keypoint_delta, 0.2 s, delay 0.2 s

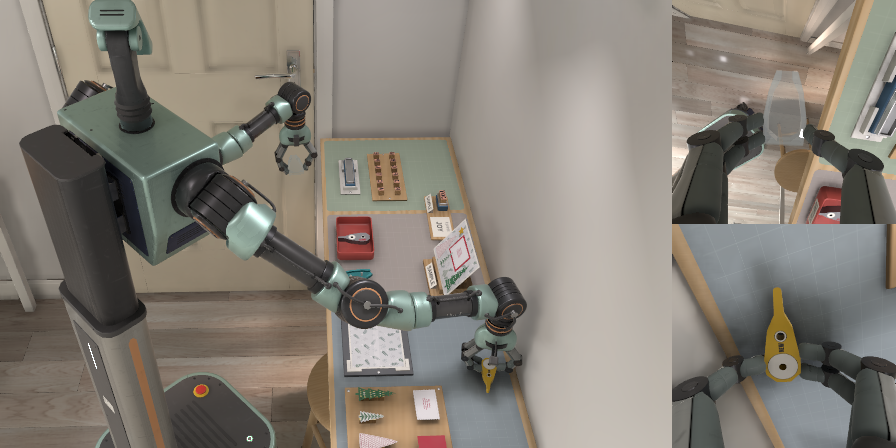R 367 1317 1000, 0 100 0, -98 0 19, 29, tips 0 -25 129, 12 21 130, -12 22 130. L -102 1248 1672, -1 100 0, 99 1 15, 39, tips 0 29 145, 12 -28 146, -12 -28 146. Base. Camera 2111, 1 66 75, 100 -1 0

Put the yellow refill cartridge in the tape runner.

R483484502487499501517499499t500504499i500495498m500495498 L500500500486500498515500503t500467487i500529489m500530487 B500500500
